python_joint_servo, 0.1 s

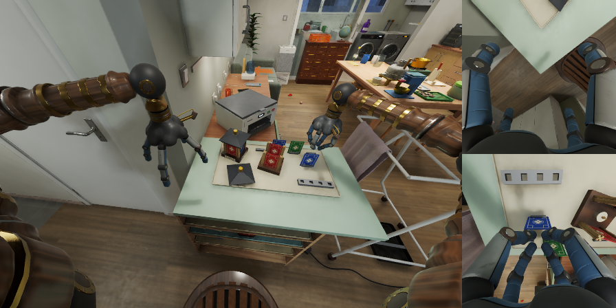R joints 55 92 -91 84 92 -88 -12, 758 -427 174, 0 1 -100, 76 65 1, 21, tips 0 -21 179, 20 0 179, 0 20 179, -21 0 179. L joints 60 99 -76 129 105 -95 160, 514 231 297, 0 0 -100, 0 -100 0, 195, tips 0 110 179, 110 0 179, 0 -110 179, -110 0 179. Torso joints 258. Base. Camera 118 3 725, 71 3 -71, 5 -100 0
right.servo_j([0.966, 1.600, -1.595, 1.458, 1.602, -1.540, -0.213])
right.gripper.move(0.021)
right.move_thumb(0.000, -0.021, 0.179)
right.move_index(0.020, 0.000, 0.179)
right.move_middle(0.000, 0.020, 0.179)
right.move_ring(-0.021, 0.000, 0.179)
left.servo_j([1.054, 1.720, -1.325, 2.249, 1.839, -1.664, 2.796])
left.gripper.move(0.195)
left.move_thumb(0.000, 0.110, 0.179)
left.move_index(0.110, 0.000, 0.179)
left.move_middle(0.000, -0.110, 0.179)
left.move_ring(-0.110, 0.000, 0.179)
torso.move(0.258)
base.move(0.000, 0.000, 0.000)

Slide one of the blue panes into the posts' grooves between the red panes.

right.servo_j([0.969, 1.591, -1.602, 1.453, 1.593, -1.537, -0.224])
right.gripper.move(0.022)
right.move_index(0.021, 0.000, 0.179)
right.move_middle(0.000, 0.021, 0.179)
left.servo_j([1.053, 1.719, -1.327, 2.249, 1.837, -1.664, 2.796])
